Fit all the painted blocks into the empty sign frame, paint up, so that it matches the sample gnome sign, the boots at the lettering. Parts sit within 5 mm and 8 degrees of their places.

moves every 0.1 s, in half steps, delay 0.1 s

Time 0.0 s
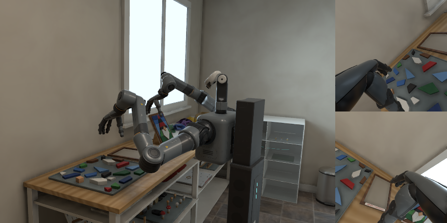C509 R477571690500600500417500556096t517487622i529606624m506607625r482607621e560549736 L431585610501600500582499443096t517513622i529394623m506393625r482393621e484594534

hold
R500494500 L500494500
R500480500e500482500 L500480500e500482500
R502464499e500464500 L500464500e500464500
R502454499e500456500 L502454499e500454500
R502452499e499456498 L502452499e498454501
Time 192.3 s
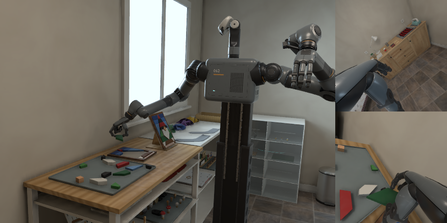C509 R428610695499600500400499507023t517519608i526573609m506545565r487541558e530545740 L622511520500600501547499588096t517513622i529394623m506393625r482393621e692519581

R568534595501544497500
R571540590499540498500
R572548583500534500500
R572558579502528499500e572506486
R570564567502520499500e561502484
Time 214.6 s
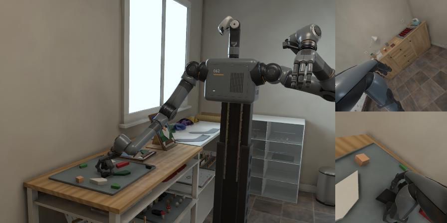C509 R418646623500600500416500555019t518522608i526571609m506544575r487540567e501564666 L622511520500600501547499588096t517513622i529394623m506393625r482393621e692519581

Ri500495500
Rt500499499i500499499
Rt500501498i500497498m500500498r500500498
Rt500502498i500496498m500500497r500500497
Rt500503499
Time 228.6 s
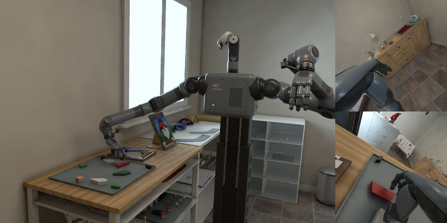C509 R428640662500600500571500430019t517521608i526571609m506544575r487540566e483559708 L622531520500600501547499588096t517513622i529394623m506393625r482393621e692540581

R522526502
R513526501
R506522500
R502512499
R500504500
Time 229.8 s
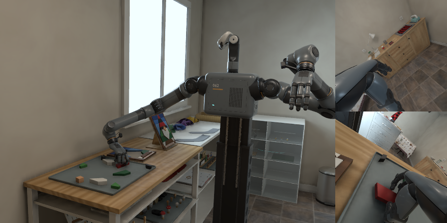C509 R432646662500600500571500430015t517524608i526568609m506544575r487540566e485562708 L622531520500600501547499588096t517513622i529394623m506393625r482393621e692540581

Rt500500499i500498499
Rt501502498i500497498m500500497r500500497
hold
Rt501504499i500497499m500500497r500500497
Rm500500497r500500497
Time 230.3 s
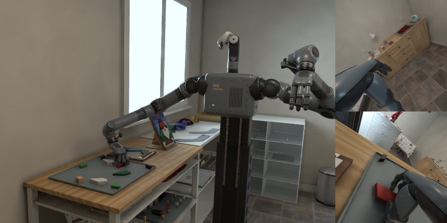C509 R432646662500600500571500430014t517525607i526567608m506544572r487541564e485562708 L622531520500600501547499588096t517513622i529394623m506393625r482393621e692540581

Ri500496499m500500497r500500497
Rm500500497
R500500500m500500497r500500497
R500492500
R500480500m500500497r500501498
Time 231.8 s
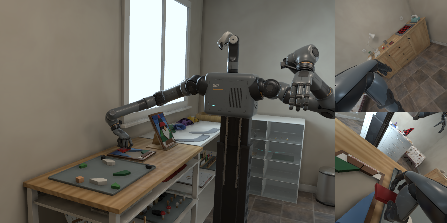C509 R433631699499600499585500448014t517525607i526567609m506544565r487541558e488549725 L622531520500600501547499588096t517513622i529394623m506393625r482393621e692540581

R501516599
R501522588
R501524568
R500522549
R500518528
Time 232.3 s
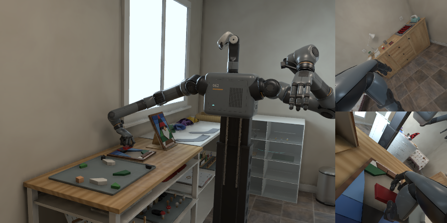C509 R433636723500600499586500449014t517525607i526567609m506544565r487541558e487551722 L622531520500600501547499588096t517513622i529394623m506393625r482393621e692540581

R501512513
R500506504
hold
hold
hold
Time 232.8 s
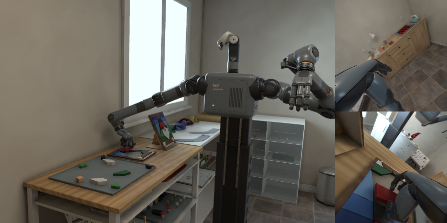C509 R433639725500600500586500450014t517525607i526567609m506544565r487541558e486552720 L622531520500600501547499588096t517513622i529394623m506393625r482393621e692540581

hold
R501500497
R500504496
R500506496
R499508496
R500508500
R500506500
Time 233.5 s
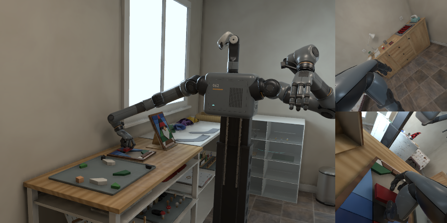C509 R433640724500600500586500449014t517525607i526567609m506544565r487541558e486553719 L622531520500600501547499588096t517513622i529394623m506393625r482393621e692540581

R500506500
R500506500
R500508500
R500508500
R500510500
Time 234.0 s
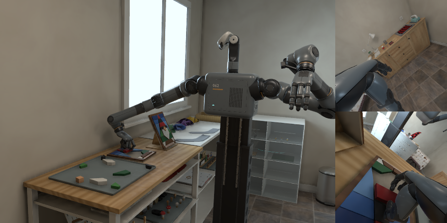C509 R433642724500600500586500449014t517525608i526567609m506544565r487541558e485554716 L622531520500600501547499588096t517513622i529394623m506393625r482393621e692540581

R500510500
R497508499
R494504502
R493500503501500502500
R493500503
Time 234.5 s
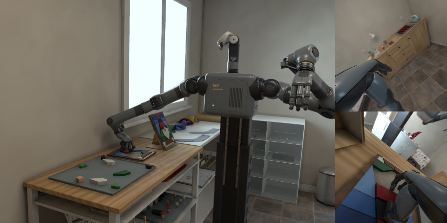C509 R433644725500600500586500450014t517525607i526567609m506544565r487541558e483555712 L622531520500600501547499588096t517513622i529394623m506393625r482393621e692540581

R494500502
hold
Rt500502499i500495498m500501500r500501500
hold
hold
R498500501
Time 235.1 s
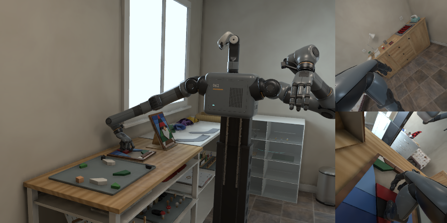C509 R432644725500600500586500449014t518525607i526568609m506545565r487542558e482556709 L622531520500600501547499588096t517513622i529394623m506393625r482393621e692540581

hold
Rt500502500
hold
Rt500501500i500497499
Rt500500499i500500501
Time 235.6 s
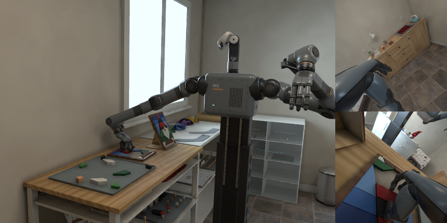C509 R432644725499600500586500449014t518525607i526568609m506545565r487542558e482556710 L622531520500600501547499588096t517513622i529394623m506393625r482393621e692540581

Rt500499500i500501500
Rt500498500i500502500
hold
hold
Rt500499500m500499504r500499503
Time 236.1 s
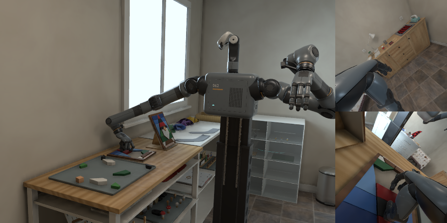C509 R432644725499600500586501450017t517524607i526570609m506545565r487542558e482556710 L622531520500600501547499588096t517513622i529394623m506393625r482393621e692540581

Rm500500506r500499505
Rm500500506r500499505
Rm500500506r500499505
Rr500499504
R500494500t500496501i500504500
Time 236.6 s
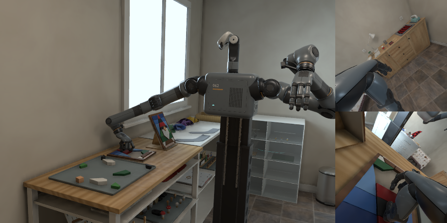C509 R432644725499600500586501450017t517523607i526570609m506544574r487540565e482556710 L622531520500600501547499588096t517513622i529394623m506393625r482393621e692540581

R500484500501500497500m500500501
R496472506501492497500t500496500
R486460512499482498500
R477462490499492498500
R467470444500520500500
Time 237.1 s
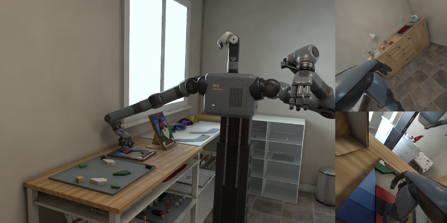C509 R429636725501600500590499455023t517519607i526574609m506544575r487540566e480552709 L622531520500600501547499588096t517513622i529394623m506393625r482393621e692540581

R465480413500544500500
R470486402500556500500
R473492401500562500500e518498534
R474494403498564501500
R468496405498566501500
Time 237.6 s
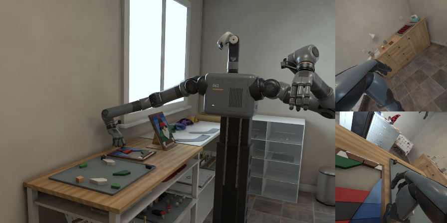C509 R420633699501600501556500417024t517519607i526574609m506544575r487540566e483552715 L622531520500600501547499588096t517513622i529394623m506393625r482393621e692540581

R464500409498566501500
R457502414498568501500
R449506421498568501500
R440508431499570503500
R433514445499572503500e495508483
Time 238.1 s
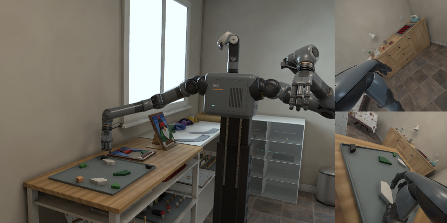C509 R406634677501600501496501400024t517519607i526574609m506544575r487540566e485555715 L622531520500600501547499588096t517513622i529394623m506393625r482393621e692540581

R434516459499572503500e494504485
R442514469501574502500
R455510475501574502500
R464508480501574502500e509504512
R472506479499574503500e520532503
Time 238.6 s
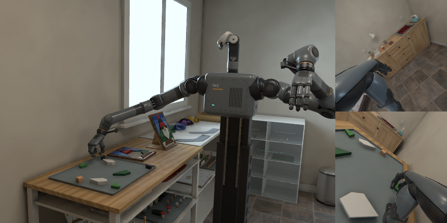C509 R392637669502600501433502425024t517519607i526574609m506544575r487540566e484556714 L622531520500600501547499588096t517513622i529394623m506393625r482393621e692540581

R476504477500574504500e529552491
R477502479500572504500e523552476
R477502481501574504500
R481502484501574504500
R483500485501568502500
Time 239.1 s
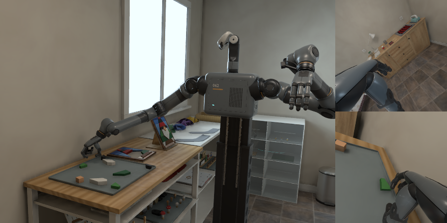C509 R386637664501600500401501485024t517519607i526574609m506544575r487540566e489568706 L622531520500600501547499588096t517513622i529394623m506393625r482393621e692540581

R488500487501560502500
R492502490501546502500
R493506494503532501500
R497508497503520501500
R499508498501510502500
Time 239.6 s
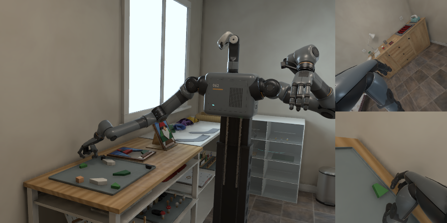C509 R384638662501600500403501524024t517519607i526574609m506544575r487540566e488572694 L622531520500600501547499588096t517513622i529394623m506393625r482393621e692540581

R500504500500504500500
hold
hold
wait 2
R495504498
R489508494501500502500
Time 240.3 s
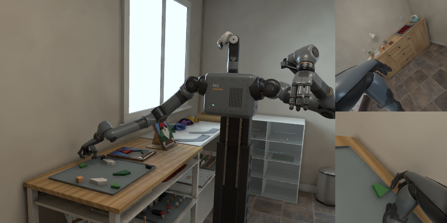C509 R384639662501600500403501526024t517519607i526574609m506544575r487540566e488573693 L622531520500600501547499588096t517513622i529394623m506393625r482393621e692540581

R481516486
R475522482
R479526485
R488528492
R495522498
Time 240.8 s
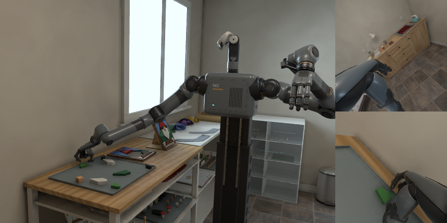C509 R379645658500600500403500525024t517519607i526574609m506544575r487540566e484570681 L622531519500600501547499588096t517513622i529394623m506393625r482393621e692540581

R500512500
R500504500
hold
R500500500
hold
